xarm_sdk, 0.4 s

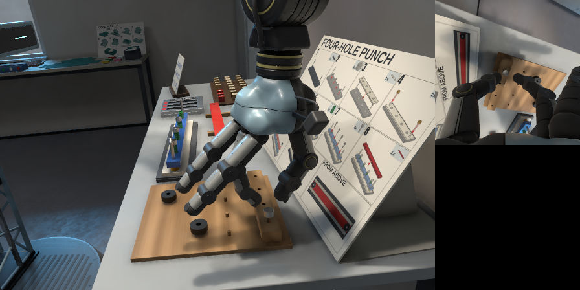R 808 -365 87, -9 -4 -100, -93 -34 10, 23, tips 0 -24 176, 30 125 157, 0 22 178, -30 124 157. Base. Camera 768 -801 360, -7 91 -40, 100 4 -8
arm.set_servo_cartesian([808.4, -364.5, 87.3, 174.3, -0.1, -69.8])
arm.set_gripper_position(126)
arm.move_thumb(0.0, -24.2, 175.7)
arm.move_index(30.3, 124.8, 157.0)
arm.move_middle(0.0, 21.7, 178.2)
arm.move_ring(-30.3, 124.5, 157.0)
base.move(0.0, 0.0, 0.0)

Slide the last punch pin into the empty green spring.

arm.set_servo_cartesian([808.9, -363.5, 72.5, 174.3, -0.1, -69.8])
arm.set_gripper_position(125)
arm.move_thumb(0.0, -24.0, 175.7)
arm.move_index(30.3, 124.1, 157.1)
arm.move_middle(0.0, 21.8, 178.1)
arm.move_ring(-30.3, 124.8, 157.5)
